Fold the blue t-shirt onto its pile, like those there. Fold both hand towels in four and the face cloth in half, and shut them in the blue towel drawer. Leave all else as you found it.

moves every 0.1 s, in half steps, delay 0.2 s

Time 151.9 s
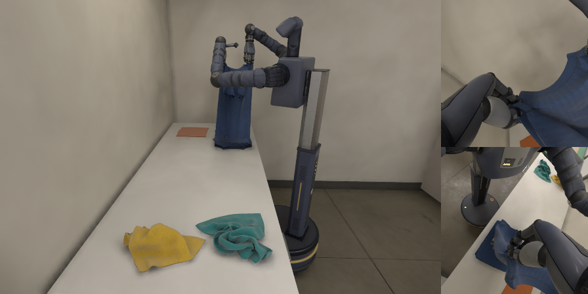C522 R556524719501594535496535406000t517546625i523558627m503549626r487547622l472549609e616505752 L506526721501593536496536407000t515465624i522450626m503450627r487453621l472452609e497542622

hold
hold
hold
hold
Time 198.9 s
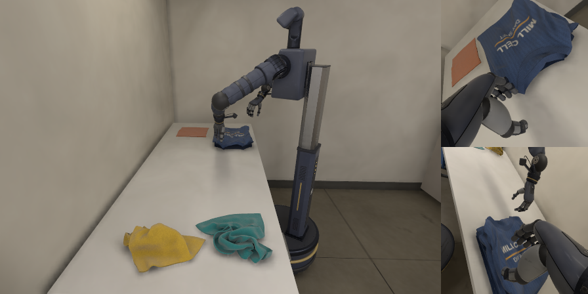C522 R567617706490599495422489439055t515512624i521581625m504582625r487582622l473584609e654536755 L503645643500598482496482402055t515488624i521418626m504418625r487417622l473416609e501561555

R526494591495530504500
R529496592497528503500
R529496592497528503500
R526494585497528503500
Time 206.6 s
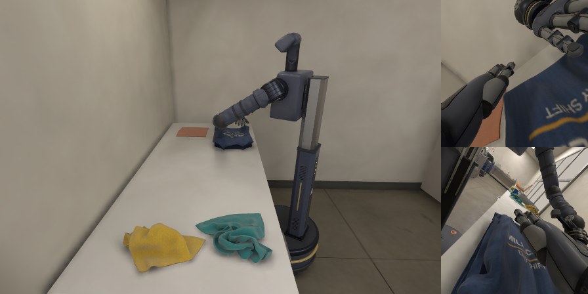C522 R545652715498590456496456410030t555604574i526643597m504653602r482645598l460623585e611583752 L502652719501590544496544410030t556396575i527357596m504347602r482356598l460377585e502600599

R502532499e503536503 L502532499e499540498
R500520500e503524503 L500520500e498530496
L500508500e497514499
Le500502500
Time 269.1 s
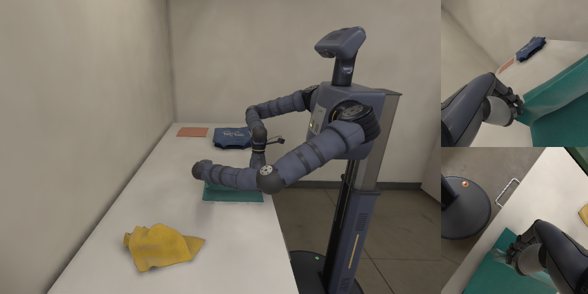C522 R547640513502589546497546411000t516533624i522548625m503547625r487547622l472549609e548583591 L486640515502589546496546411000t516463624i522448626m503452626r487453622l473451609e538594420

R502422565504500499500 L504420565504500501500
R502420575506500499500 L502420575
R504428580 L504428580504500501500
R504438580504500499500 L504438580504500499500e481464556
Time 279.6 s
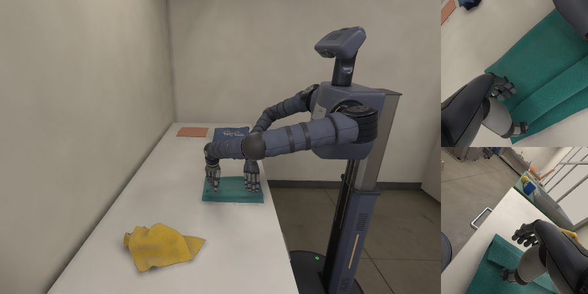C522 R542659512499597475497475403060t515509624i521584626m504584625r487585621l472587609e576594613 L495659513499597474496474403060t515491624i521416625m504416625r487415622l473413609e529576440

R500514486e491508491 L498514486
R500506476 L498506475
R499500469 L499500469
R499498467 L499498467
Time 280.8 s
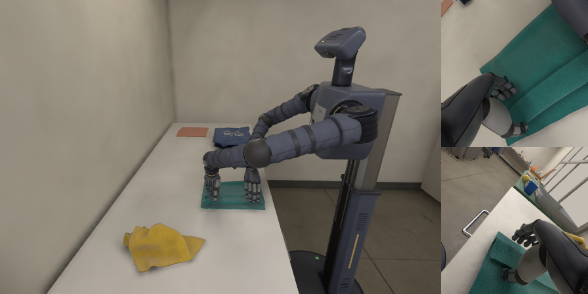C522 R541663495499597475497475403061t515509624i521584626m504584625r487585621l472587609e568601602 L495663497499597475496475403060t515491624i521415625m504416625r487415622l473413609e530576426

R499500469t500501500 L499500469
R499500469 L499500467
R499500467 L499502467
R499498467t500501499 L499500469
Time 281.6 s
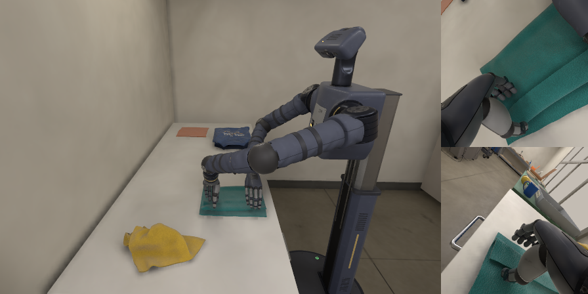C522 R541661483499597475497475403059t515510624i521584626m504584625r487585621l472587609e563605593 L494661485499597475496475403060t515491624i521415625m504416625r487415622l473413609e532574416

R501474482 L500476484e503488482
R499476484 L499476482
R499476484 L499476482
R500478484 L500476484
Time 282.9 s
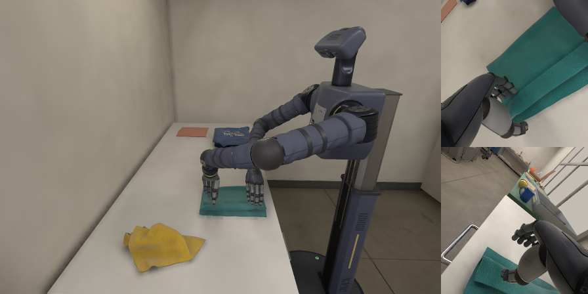C522 R541652477499597475497475403060t515510624i521584626m504584625r487585621l472587609e560604589 L494652479499597475496475403060t515491624i521416625m504416625r487416622l473413609e533569410

R501502516508500499500t500510500i500487500m500488500r500488500l500489500 L494502511510500500500t500490500i500512500m500512500r500513500l500513500
R503504517510500500500t500509500i500487500m500488500r500488500l500488500 L494504511508500499500t500491500i500512500m500511500r500512500l500507500
R504504515510500500500t500509500i500493500m500495500r500495500l500495500 L496504512510500500500t500497500i500502500m500501500r500505500
R504504515510500500500t500502500i500495499m500496500r500495500l500495500 L496504512510500500500t501489497i500505498m500503499r500504499l500503500
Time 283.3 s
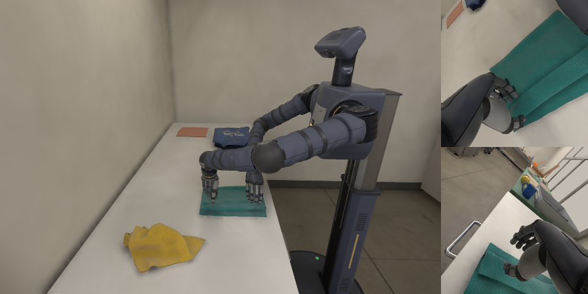C522 R541653481499598481496481402030t515524624i521569626m504568625r487569622l472571610e559603590 L493653482500598482496482402029t515476624i521431625m504432625r487432622l473431609e534572410

R502502514510500500500t500503500m500498500 L495504509510500500500t500498500i500503500m500503500
R502502514510500500500t500502499i500496499m500498499 L494502511510500500500t500498500r500502500
R502502514510500500500t501511497i500493499m500497499 L496502512510500500500i500500501m500500501
R503504517510500500500t500502500i501500500m500499500 L496504512510500502500t501484495i500507497m500504498
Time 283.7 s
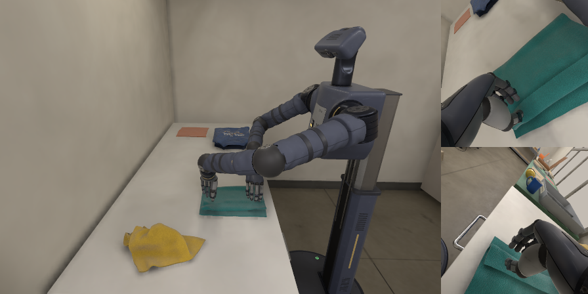C522 R542654484500599489496489401018t515529624i521562625m504562625r487563622l472564610e558601591 L492654484500599489496489401016t515468623i521437625m504437625r487437621l473435609e535575409

R503504517510500500500t501508498i500498499m500497499 L496504512510500502500t500499500i501500500m500501500
R504502515510500500500t499496502i500504501m500501501 L494502511510500500500t501494498i500504499m500503499
R502502512508500499500 L494502511508500499500t501489496i500507498m500504499
R501502508506500501500m500502501 Lt500501500i500499500m500500501
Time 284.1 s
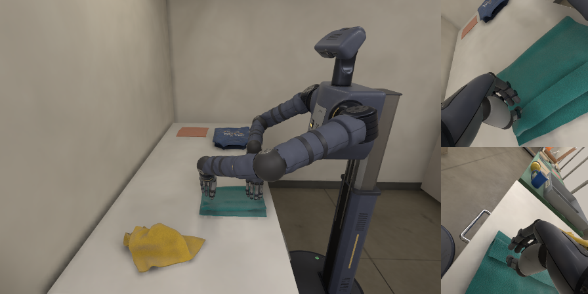C522 R542655488500600496495496400008t516537623i521559624m504560624r487562622l472564610e558600591 L491655487500600496496496400008t515463622i521441624m504439624r487438622l473436609e536579410

L500502502502500500500t499508503i500495502m500498501
R500500500500500500500
L502500500
hold
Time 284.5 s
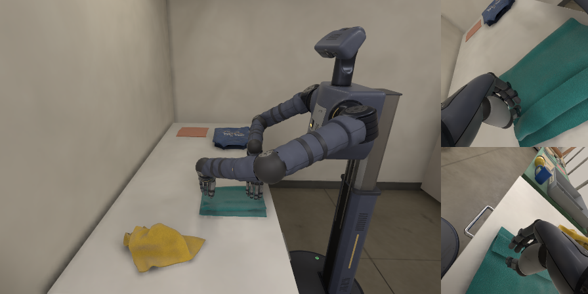C522 R542655490500600500496500400015t515532625i521562625m504562626r487562622l472564610e558600591 L490655489500600500496500400010t515464623i521440625m504439625r487438622l473436609e536580410

hold
Lt500501500
R502506500 L500506500
R502518500e498500498 L500518500
R500528500e501504496 L500528500
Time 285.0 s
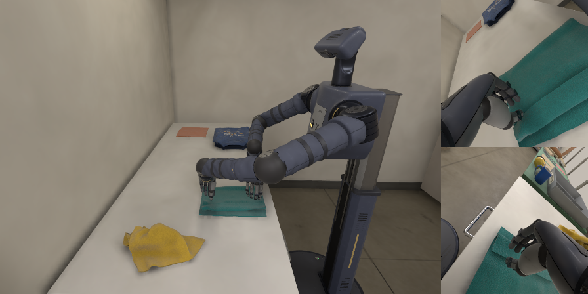C522 R543656490500600500495500400015t515532625i521562625m504562626r487562622l472564610e558600591 L490655489500600500496500400014t515468624i521438626m504439625r487438622l473436609e536580410

R500530500 L500532500
R502530500500498500500 L500532500
R502530502 L500530500e500514512
R502522500 L500522500e501508508
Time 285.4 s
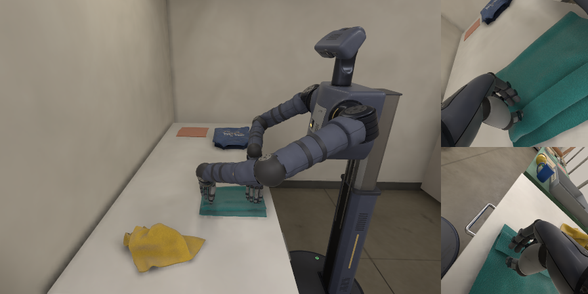C522 R543662490500600500496500400015t515532625i521562625m504562626r487562622l472564610e558601591 L490662489500600500496500400015t515468624i521438626m504439625r487438622l473436609e537584412

R500512500 Le499504504
hold
L500502500
hold
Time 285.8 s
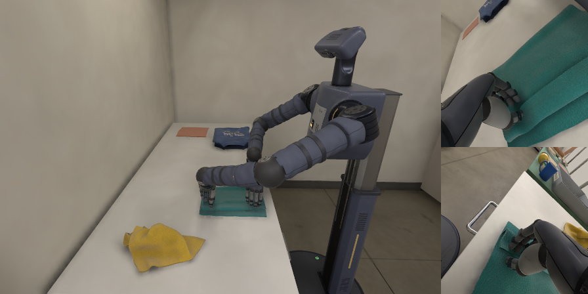C522 R543665490500600500496500400015t515532625i521561625m504562625r487562622l472564610e559603590 L490665489500600500496500400015t515468624i521438626m504439625r487438622l473436609e536585413

Rt500492500i500509500m500509500r500508500l500508500 Lt501510500i500491499m500491500r500491500l500492500
Rt500484500i500520500m500520500r501511500l499516500 Lt501521500i500483500m500484500r500486500l500485501
Rt500477500i500531498m500529499r501518500l500522500 Lt501532499i500476500m500482501r500479500l500477500
Rt500474500i499538496m500535497r500522501l500524497 Lt501540497i500474500m500479501r500476500l499476497
Rt500476499i499535494m500536494r500524500l501520495 Lt501538494i500477500m500477500r500480501l500480495
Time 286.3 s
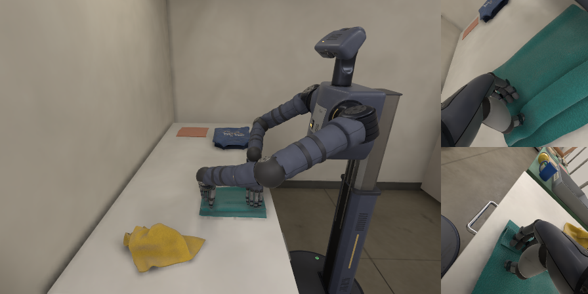C522 R543665490500600500496500400046t515518625i521579625m504579625r488574622l471580610e559603590 L490665489500600500496500400046t516485624i521423626m504425625r487424622l472420610e536585413

Rt500485499i499526494m500528494r500518499 Lt500529493m500477499r500484499
Ri500515496r500514498 L500500500m500482498r500492499
Ri501493504m500499502r500509499 Lt499497502i500500499m500488498
Ri501484506m500487505r500506499 Lt499487505i500499500m500494499r500501500l500501500
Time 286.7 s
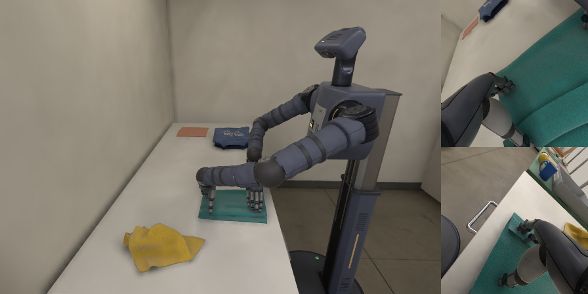C522 R543665490500600500496500400096t515495624i520617619m504616619r488599621l472598605e559603590 L490665489500600500496500400096t516524618i521399626m504398625r487401622l472402606e536585413

Ri501484506m500484506r499500500 Lt499473508i500504501m500505501
Ri500490503r500497500 Lt500460507i499514503m500513502
Ri500494501m500492502 Lt502447501i499525503m500518501r500502500
Ri500495501r500498501 Lt502461499i499519502r500502500l499498499
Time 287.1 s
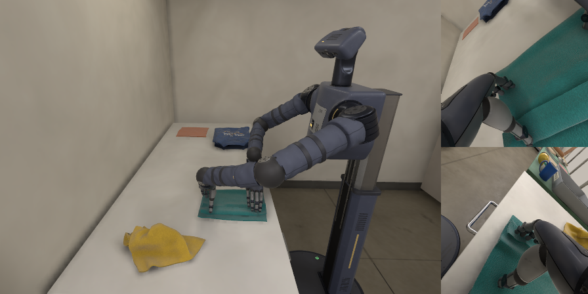C522 R543665490500600500496500400092t515495624i521601625m504603625r487602621l472599605e559603590 L490665489500600500496500400083t515500626i521404627m504399625r487402622l473406607e536585413

Rm500496501 Lt501483497i500508500r500504500l499499500
Lt501485491i500521494m500523498r500510500l499505502
Lt500497495i500515495m500520499r500518500l500513502
Ri500499500 Lt500496497i500516496m500521499r500523500l500521501
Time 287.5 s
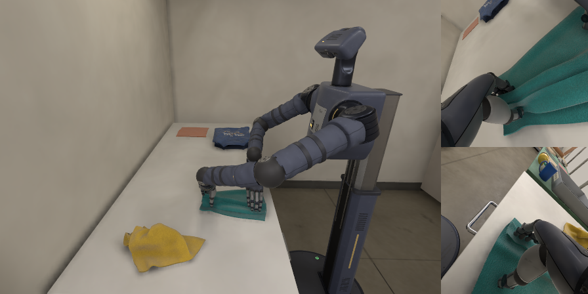C522 R543665490500600499496499400089t515495624i521598626m504598626r487600622l472599605e559603590 L490665489500600500496500400027t517463624i520425628m504416625r487407622l472407608e536585413

Lt499503501i500507499m500509500r500525500l500524500
Ri501500500m500499500 Lt499504502i501504500r500518500l500517499
Lt498504501i501502500m500502500
Ri501501500 Lt499503501
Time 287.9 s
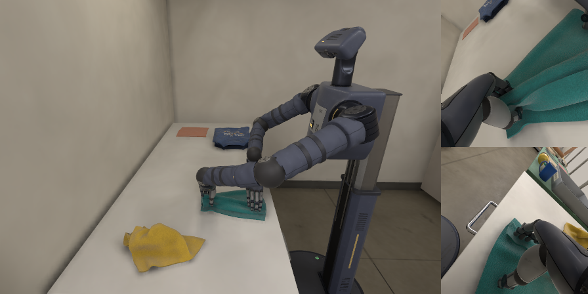C522 R543665490500600499496499400089t515495624i521598626m504598626r487600622l472599605e559603590 L490665489500600500496500400015t517465623i521435625m504435625r487436622l472434610e536585413

Rm500500499 Lt499502501i500501500r500502499
Ri500501500 Ll500501500
Lt499501500m500501500r500502500l500502500
Lr500502500
Rm500500501
hold
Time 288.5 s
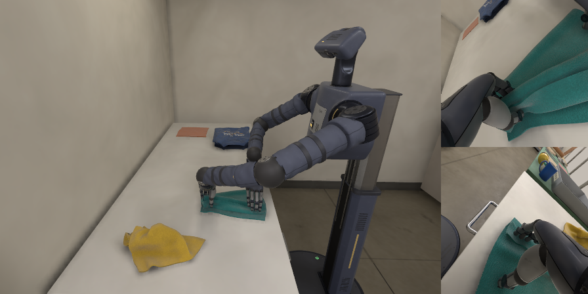C522 R543665490500600499496499400090t515495624i521599626m504599625r487600622l472599605e559603590 L490665489500600500496500400019t516470624i521436625m504436625r487441622l473439609e536585413

hold
R500496500t500510500i500492500m500491500r500493500l500493503 L500496500t499502500i500499500m500499500r500499500l500498501
R500492500502500498500t500514501i500489500m500488500r500489500l500489504 L500492500t499510501i500492501m500491501r500489501l499489502
R500490500t500513500i500489500m500488500r500489500l500490503 L500488498t499518501i500483501m500483501r500483501l499480501
R500488498t500505500i500496500m500495500r500496500 L500488500t500518500i500482500m500483500r500479500l499482500
R500488500t500503500i500496500m500496500r500496500 L500488500i500488499m500488499l501486498
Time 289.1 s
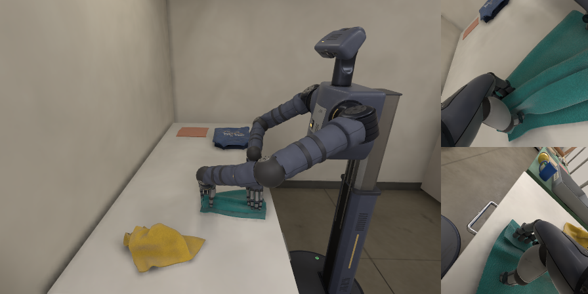C522 R543664490500600500496500400070t515505625i521590626m504590625r487592622l473588609e559602590 L490664489500600500496500400029t515475624i521431626m504431626r487435622l472432611e536585413

R500488500t501508500i500496500r500493500l499500499 L500488500r500491499l501492498
R500488500t502524497i500488499m500493499l499500499 L500488500t500502500l501495499
R500490498t500504500i500498500m500498500l499501498 L500488500
R500494500t499492500i500502500m500501500r500502500l499506498
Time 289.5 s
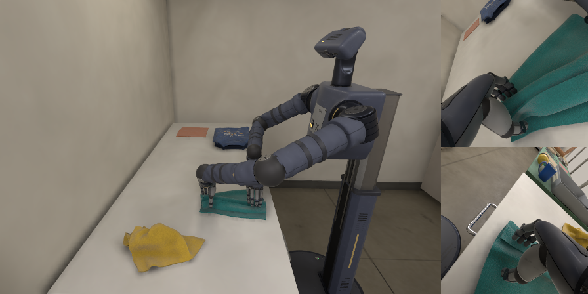C522 R543661490500600500496500400051t516517624i521582625m504583625r487583622l473581611e558601591 L490661489500600500496500400060t515490624i521416625m504416625r487416622l472414609e536583412

L500498498502500500500
Rt500492500
hold
hold
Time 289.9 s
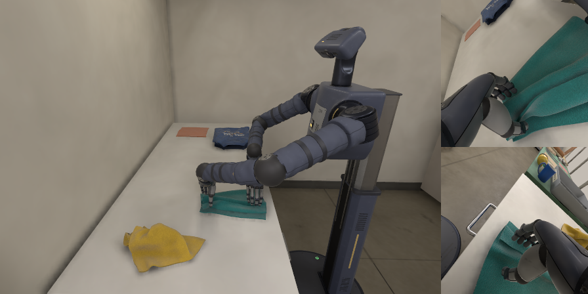C522 R543660490500600500496500400059t515510624i521584625m504584625r487585622l472587609e558601591 L490660488500600500496500400060t515491624i521416625m504416625r487415622l472413609e536583411

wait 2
R499460506500510500500 L494460485498490500500
R499426518500522500500 L491426466498480498500e501444454
R500436536500528500500 L495436455500474500500
R504466553500530500500 L505468454500470500500
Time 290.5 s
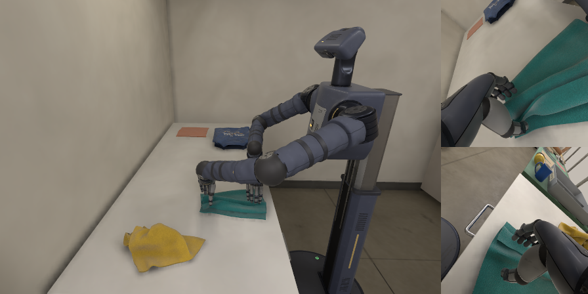C522 R542652492500600500489500401060t515510624i521584625m504584625r487585622l472587609e558599594 L489652485500600500503500400060t515491624i521416625m504416625r487415622l472413609e536577406

R502480563500532500500 L507482455500468500500
R502484565500532500500 L507482455500468500500
R502484565500532500500 L507482453500468500500
R502484563502532500500 L507482453500468500500e523460457
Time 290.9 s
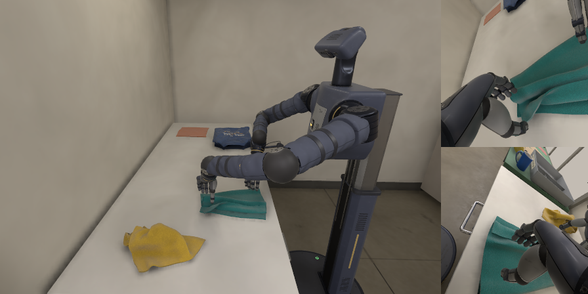C522 R543646504500600500466500406060t515510624i521584625m504584625r487585622l472587609e567596605 L490647475500600500526500403060t515491624i521416625m504416625r487415622l472413609e541570395

R502482563502532500500 L507482453500468500500
R502482563500532500500 L507482455500468500500
R500484563500530500500 L507482455500468498500
R500484563500530500500 L507482455500468498500
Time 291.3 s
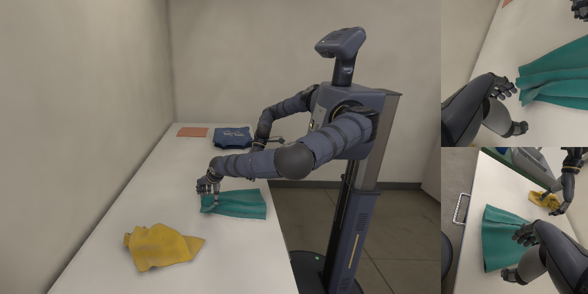C522 R543642518500600500444500417060t515510624i521584625m504584625r487585622l472587609e578592616 L491643465500600500548500413060t515491624i521416625m504416625r487415622l472413609e546562386

R502482563500532500500 L507482455500468500500
R502482563502532498500 L507482455500468500500
R502484563502532500500 L507484453498468500500
R500484563500532500500 L505484452498468500500
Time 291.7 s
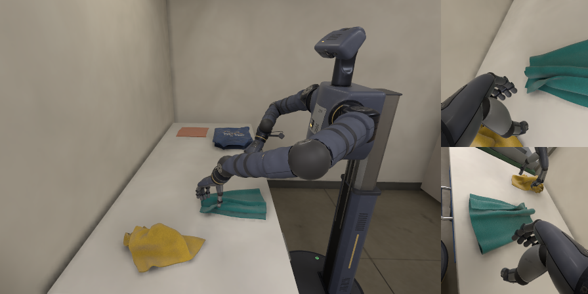C522 R543639532500600500426500432060t515510624i521584625m504584625r487585622l472587609e589585624 L493639455500600500568500426060t515491624i521416625m504416625r487415622l472413609e553559378

R502484565500532500500 L505482452500468500500
R499484561500530500500 L507482457500470500500e530492476
R500490536500518500500 L504490472500482500500
hold
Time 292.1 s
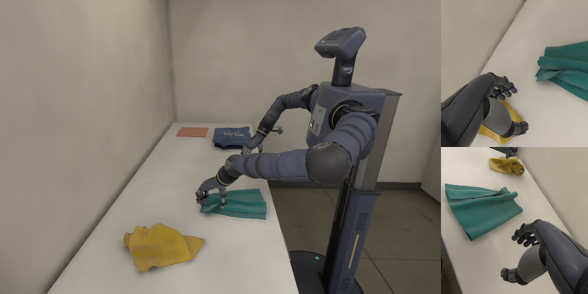C522 R544635545500600500413500452060t515510624i521584625m504584625r487585622l472587609e600576630 L494635445500600500583500444060t515491624i521416625m504416625r487415622l472413609e560558372

hold
hold
hold
hold
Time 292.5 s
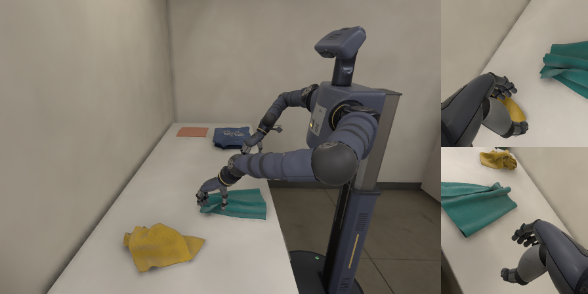C522 R543635547500600500411500454060t515510624i521584625m504584625r487585622l472587609e601575630 L494635444500600500584500446060t515491624i521416625m504416625r487415622l472413609e561558372

L504498501
hold
hold
hold
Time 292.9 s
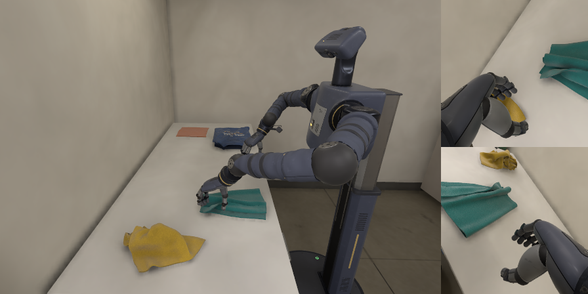C522 R544635547500600500411500454060t515510624i521584625m504584625r487585622l472587609e601575630 L495635444500600500584500446060t515491624i521416625m504416625r487415622l472413609e561558371

R502504488500486500500t500509500i500492500m500492500r500492500l500492500 L496504524500508498500t500491500i500509500m500508500r500508500l500508500
R504508476500474500500t500513500i500488500m500488500r500488500l500488500 L495508548500518498500t500487500i500512500m500512500r500512500l500512500
R502512472500468500500t500512500i500488500m500488500r500488500l500489500 L491510559500524500500t500488500i500512500m500512500r500512500l500511500
R500512474500468500500t500504500i500498500m500499500r500494500 L489510559500524500500t500497500i500502500m500501500r500506500l500505500
R500510472500468500500t501518496i500491498m500496499r500495500l500496500 L491510559500524500500t501483496i500509498m500504499r500504500l500504500
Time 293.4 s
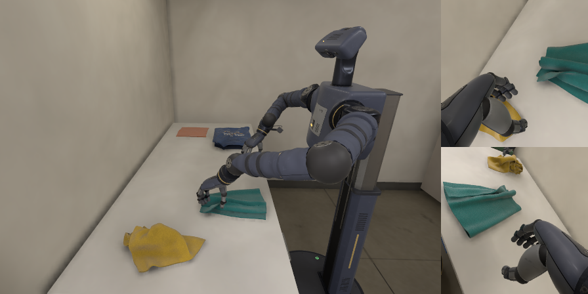C522 R544636543500600500418500443041t515519624i521575626m504575625r487576622l472577609e598576629 L494636450501600500579499439042t515481625i521425625m504425625r487424622l472423609e556558376

R502510472500468500500t500502500i500497500m500497500e473508490 L493508558500522500500t500497500i500503500m500503500
R503512470500468500500t501510498i500492499m500495499e471508491 L493508558500522500500t501487497i500508499m500506499e461498542
R502512472500468500500t499494502i500502501m500498501 L491510557500522500500t499506502i500499501m500502501e463496543
R502512472500468500500 L489508559500524500500
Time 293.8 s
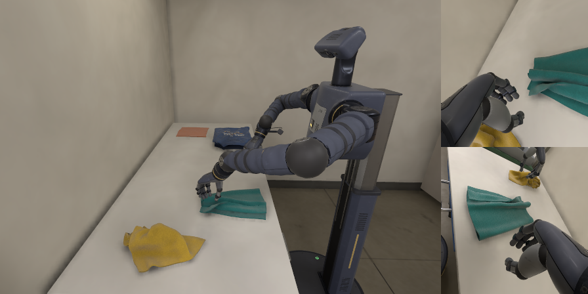C522 R544639537500600501434500425025t515529623i521568625m504570625r487570622l472572609e593579627 L492638463501600500568499426026t516471623i521432625m504429625r487430622l472428609e547558385

R502510472500468500500 L491508559502524500500
R500510472500468500500i500501500 L491508557502522500500
R502512472498468498500t500499500 L491510555500522500500
R502512472498468500500 L491510557500522500500
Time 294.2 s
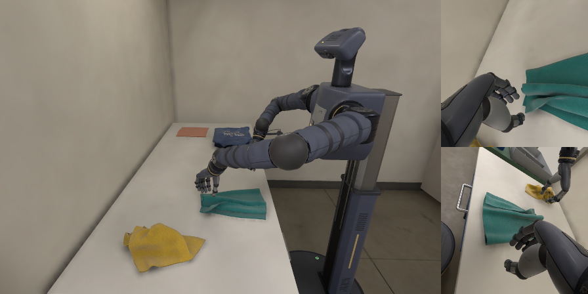C522 R545641531500600501454501411029t515525625i521569626m504569626r487569622l472572609e587582624 L490640476501600500554499416029t515475625i521431625m504431626r487430622l472428609e540560394

R500510472500468500500 L491510557502524502500
R502510472500468500500 L493508558502524502500
R503510470500468500500 L491508557500522500500e479520553
R503512470500468500500 L491510557500522500500e481522558
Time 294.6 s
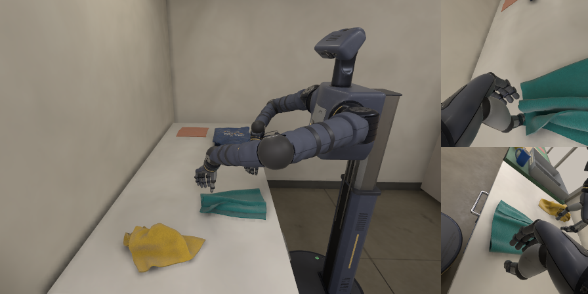C522 R545644525500600500477500403030t515525625i521569625m504569626r487569622l472572609e579585620 L488642488501600500538500408030t515476625i521431625m504431626r487430622l472428609e535566404

R502516472500470500500 L493514558500522500500e485528556
R500532476500474500500 L495534544500518500500e493536547
R500548476500478500500 L499556530500514500500
R500556476500482500500 L501568522500512500500
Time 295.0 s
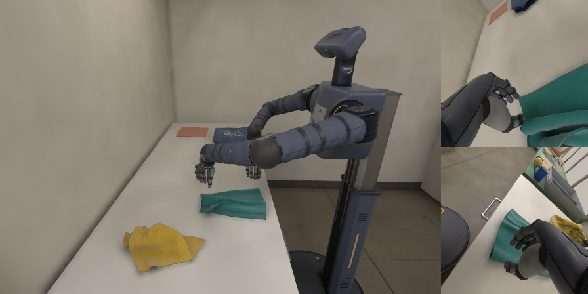C522 R545647519500600500499500400030t515524625i521569625m504569626r487569622l472572609e572588614 L486645501501600500522499403030t515476625i521431625m504431626r487430622l472428609e532572417

R501554478500484500500 L503566519500510500500
R502534488500490500500 L502540512502506502500
R501510496 L501514504
hold
